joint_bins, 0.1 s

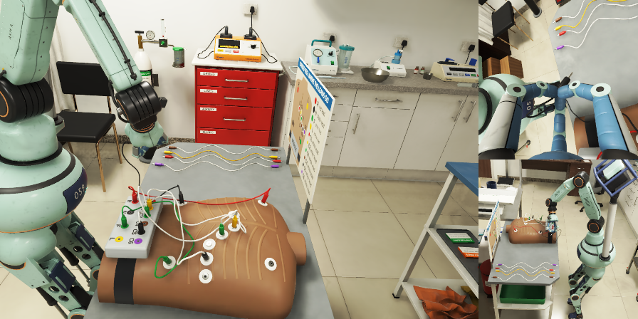R joints 26 17 123 36 68 1, 314 -14 191, -14 64 -75, 57 -57 -59, 0, tips 0 -8 133, 7 3 131, -6 7 134. Torso joints 303. Base. Camera 538 -828 631, 5 86 -50, 100 -2 6

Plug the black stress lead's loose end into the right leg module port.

133 127 129 131 128 142 0 128 128 128 128 128 128 128 128 128 128 128 128 128
